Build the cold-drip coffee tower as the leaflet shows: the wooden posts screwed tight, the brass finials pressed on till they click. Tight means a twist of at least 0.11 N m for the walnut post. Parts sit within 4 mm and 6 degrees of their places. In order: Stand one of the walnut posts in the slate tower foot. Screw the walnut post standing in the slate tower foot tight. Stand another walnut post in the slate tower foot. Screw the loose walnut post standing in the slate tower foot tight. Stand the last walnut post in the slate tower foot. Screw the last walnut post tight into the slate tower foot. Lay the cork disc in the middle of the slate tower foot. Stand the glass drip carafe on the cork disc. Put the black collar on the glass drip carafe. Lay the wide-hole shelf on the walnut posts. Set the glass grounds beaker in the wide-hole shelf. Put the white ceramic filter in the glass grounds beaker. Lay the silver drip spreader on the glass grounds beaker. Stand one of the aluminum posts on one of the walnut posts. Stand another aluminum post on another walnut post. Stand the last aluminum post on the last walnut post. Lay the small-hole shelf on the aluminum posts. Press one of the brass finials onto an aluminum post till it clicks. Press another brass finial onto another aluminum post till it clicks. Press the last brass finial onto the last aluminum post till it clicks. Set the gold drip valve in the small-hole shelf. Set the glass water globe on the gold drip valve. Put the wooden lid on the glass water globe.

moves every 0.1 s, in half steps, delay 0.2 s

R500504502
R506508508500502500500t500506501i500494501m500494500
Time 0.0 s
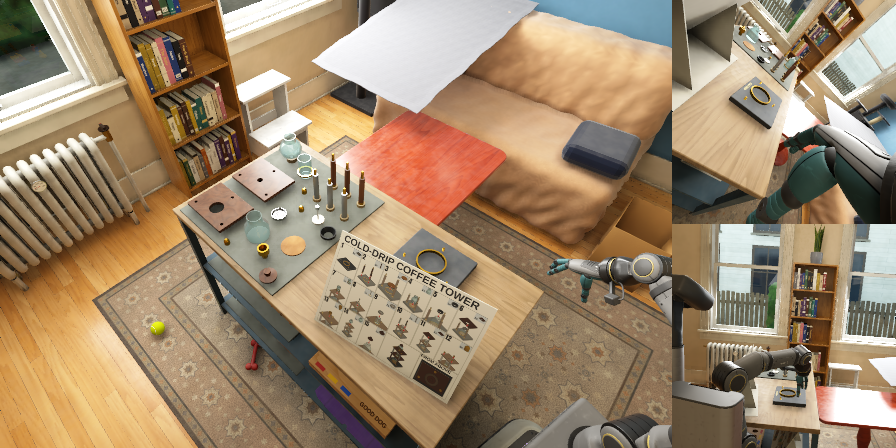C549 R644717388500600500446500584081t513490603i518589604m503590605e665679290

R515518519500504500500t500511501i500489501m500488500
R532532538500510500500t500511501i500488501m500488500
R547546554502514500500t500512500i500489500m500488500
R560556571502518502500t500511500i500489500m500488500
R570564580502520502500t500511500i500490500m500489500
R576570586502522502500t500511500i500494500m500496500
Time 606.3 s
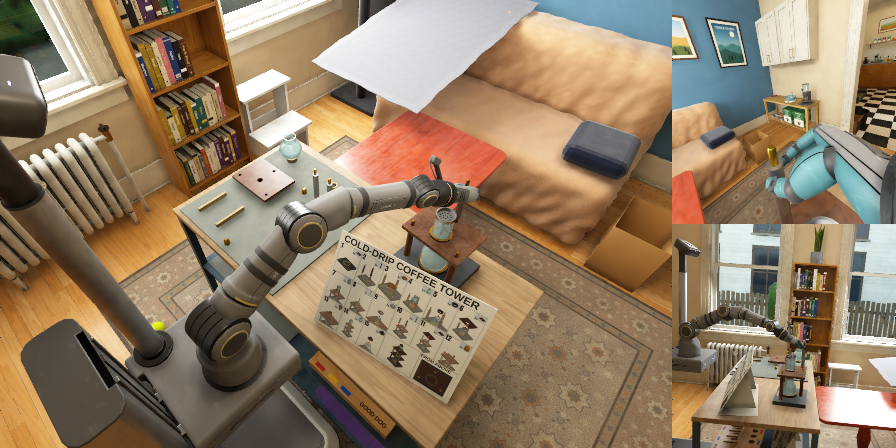C549 R585689446526562574594500467007t513525604i513552605m505537553e479653381

R500510498
R500512498
R500514498
R500516498
R500516498
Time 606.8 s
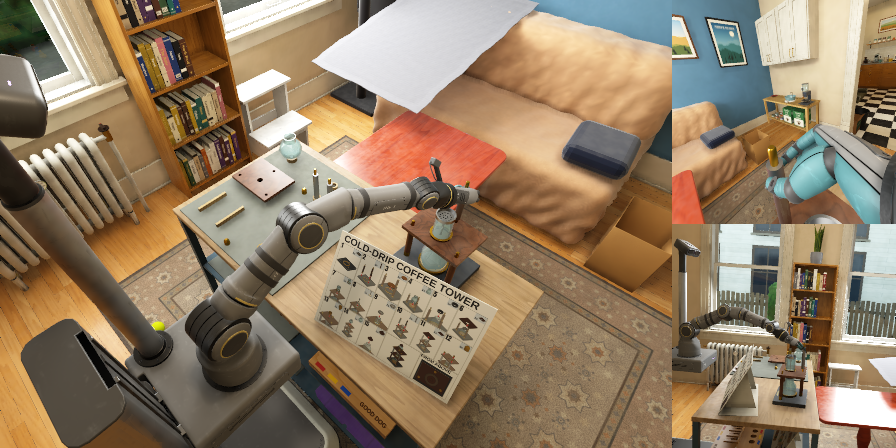C549 R585691446526562574594500467007t513525604i513552605m505537553e479653381

R500516498
R500516498
R500516498
R500512500
R500508500
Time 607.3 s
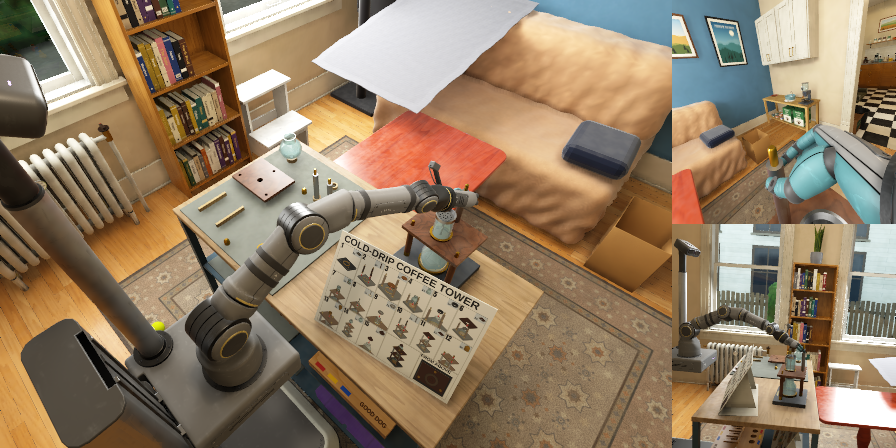C549 R585694446526562574594500467007t513525604i513552605m505537553e480654381

hold
R500502498
hold
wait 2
R500502500
hold
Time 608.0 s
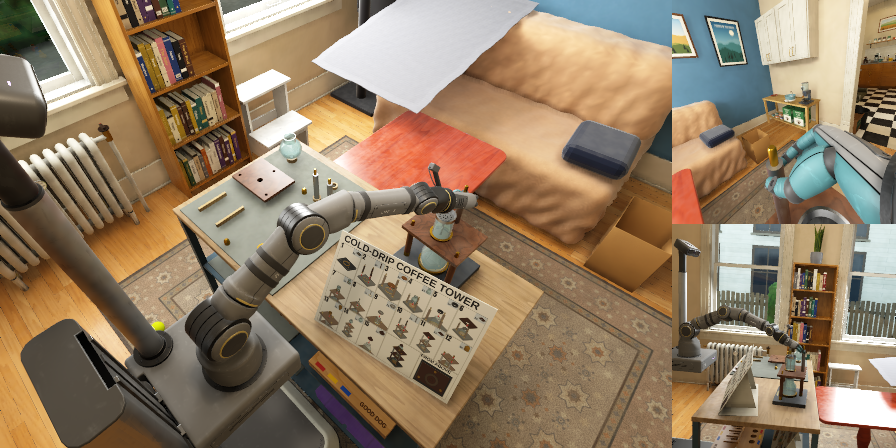C549 R585694445526562574594500467007t513525604i513552605m505537553e480654381

Rt502511497i502490497
Rt501505499i501496499
Rt500499500i500501500
hold
Rt500498500i500501500
Rt500498500i500502500
Rt500495500i500505500
Rt500490500i500511500m500499504
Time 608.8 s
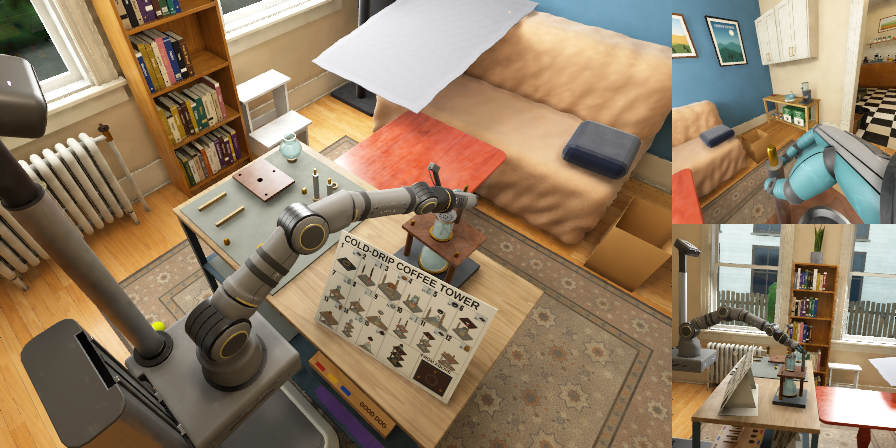C549 R585694446526562574594500467011t513522604i513554605m505537553e480654381

Rt500492500m500500505
Rm500500505
Rm500500505
Rm500500504
Rm500500503
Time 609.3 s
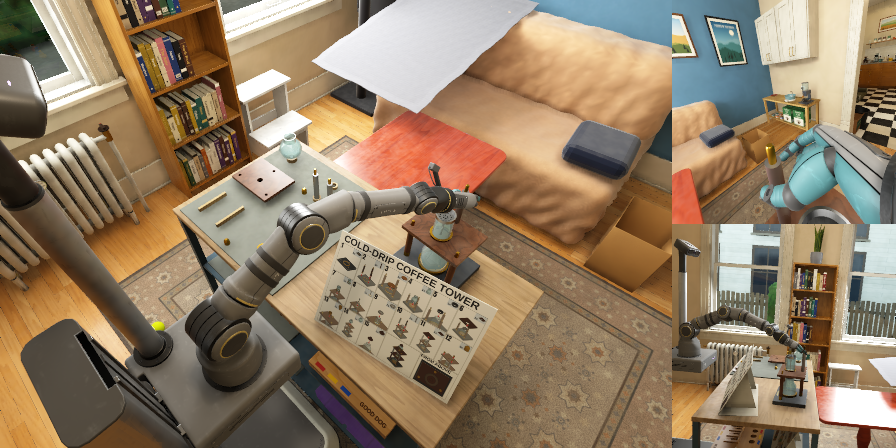C549 R585694446526562574594500467025t513514604i513565605m505537559e480654381

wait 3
R500500496
R497492486
R491480472
R484466455
R475456447500498500500
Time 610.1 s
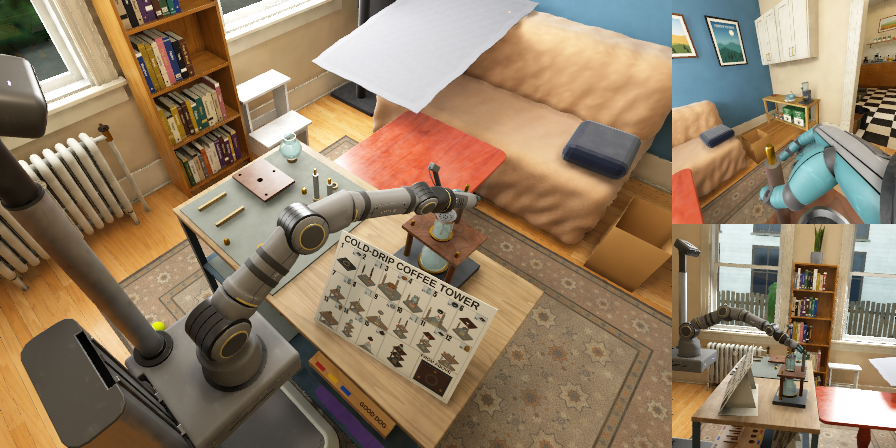C549 R585694445526562574594500467025t513513604i513565605m505537562e479652380

R450464457494490500500
R421478480486480499500
R391498508478470497500
R377512526474464497500
R368522539472460497500
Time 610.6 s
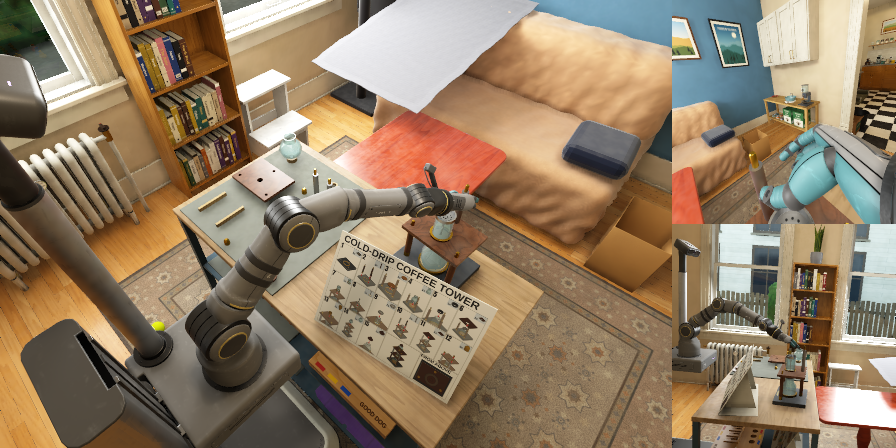C549 R576687437522564573596498473025t513513604i513565605m505537562e472638372

R367526547472458497500
R369530557472458495500
R375532564472458493500
R380536572472458491500
R386538578472458491500
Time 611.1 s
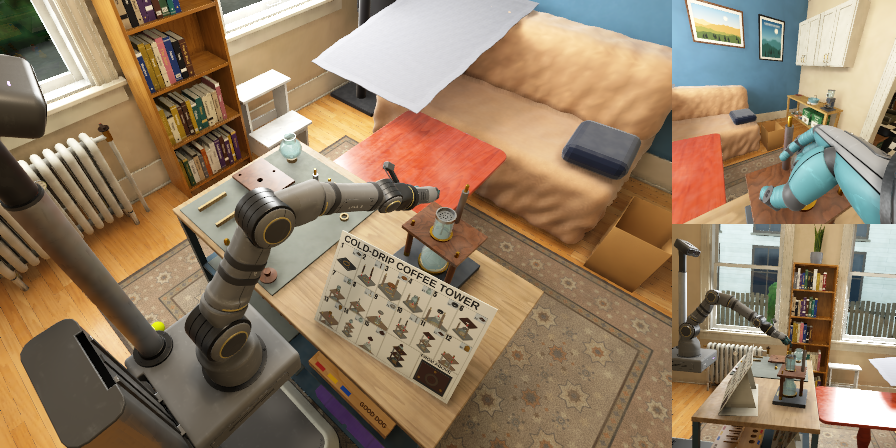C549 R550691445506576564600492500025t513513604i513565605m505537562e463631369

R391540587475458489500
R397544593475458487500
R401546599477458485500
R405548601477460483500
R405546603479460481500
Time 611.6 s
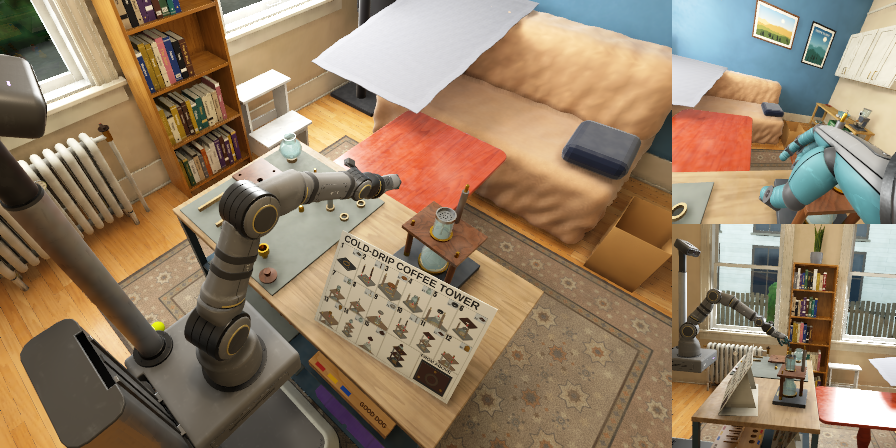C549 R527699461496587549595487530025t513513604i513565605m505537562e457632376

R405544603479460481500
R403544603481458479500
R403542601483458479500
R401540601485458477500
R401540601485460477500
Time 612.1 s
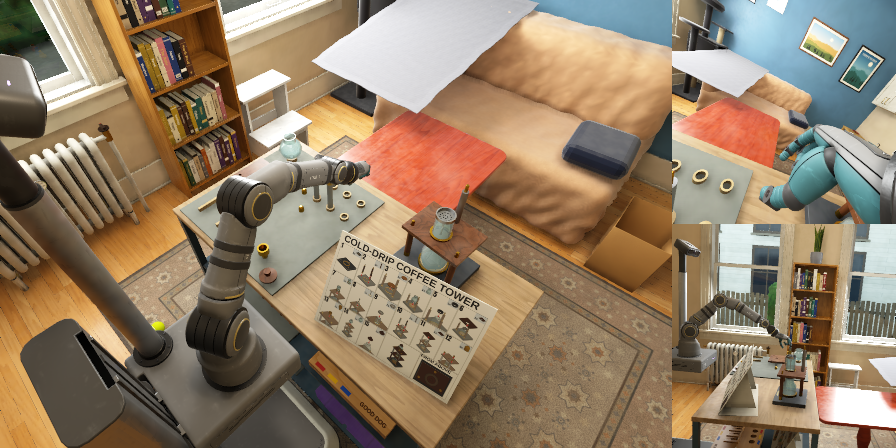C549 R508708481497594535580482557025t513513604i513565605m505537562e451641388

R399538599487460475500
R399536599487460475500
R403534591489462475500
R412530582491464478500
R431524563493472484500
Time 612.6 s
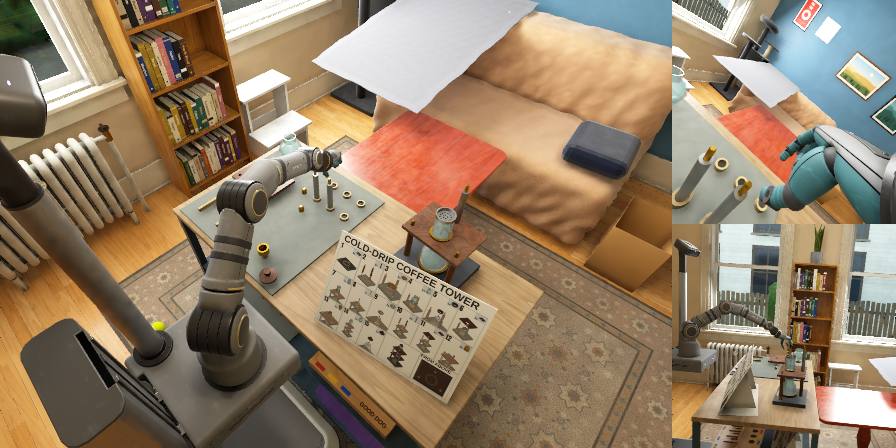C549 R488715501504597525558478579025t513513604i513565605m505537562e446654399

R452518544497480488500
R473510525498488494500
R487506511
hold
hold
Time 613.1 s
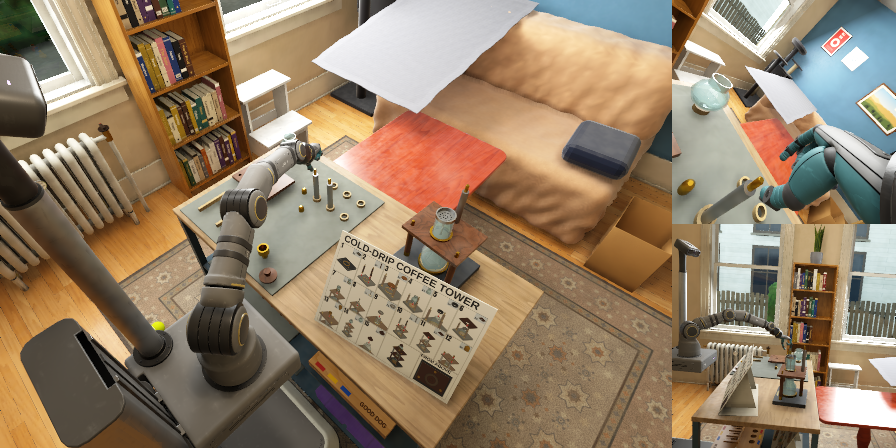C549 R477719512510597521542476588025t513513604i513565605m505537562e445663403

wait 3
Rt499499500i500501500
Rt499495501i500506501m500500507
Rt499488501i502514501m499508525
Rt500481500i504519500m498531540
Rt500481498i504517498m499550534
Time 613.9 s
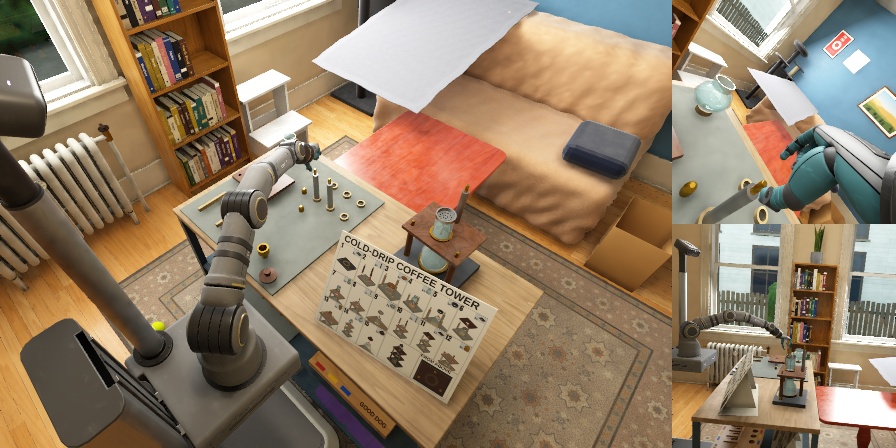C549 R476719512510597522541476588033t512508605i513572606m505537571e445663404

Rm499539519
Rm500527503
Rm500512499
hold
Rm500503500
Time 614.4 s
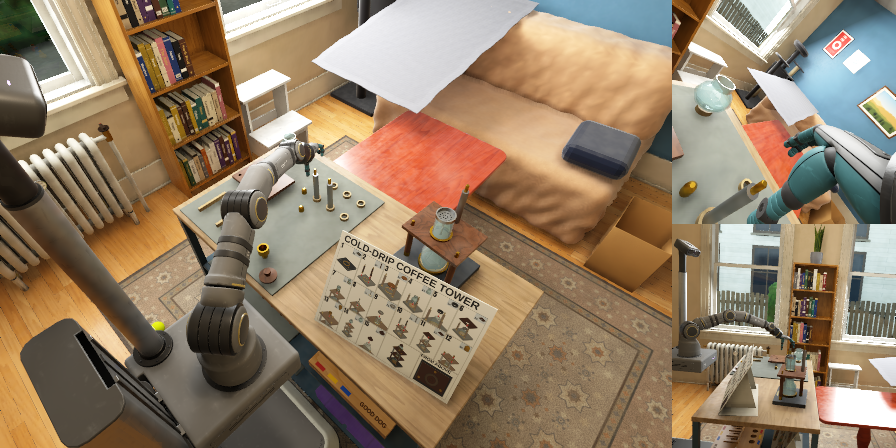C549 R476719512510597522541476588081t512490603i517588604m503587605e445663404

Rt500504501i500494501m500494500
Rt500510501i500489501m500488500
Rt500514501i500487500m500487500
Rt500513500i501489499m500487500
Rt500511500i501489500m500488501
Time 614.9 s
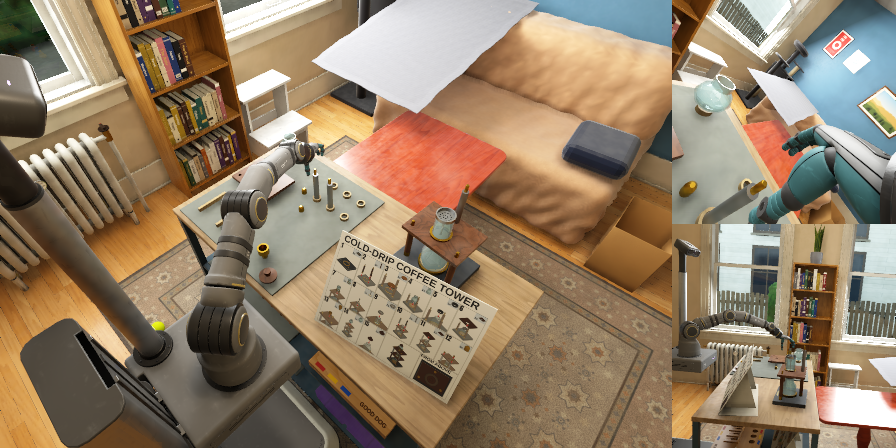C549 R476719512510597522541476588068t512498605i517578606m503579605e445663404

Rt500510500i500494500m500490500
Rt500506500i500494500m500495500
Rt500501500i500499500m500499500
Rt501507500i500495500m500498500
Rt501500500i500499500m500499500
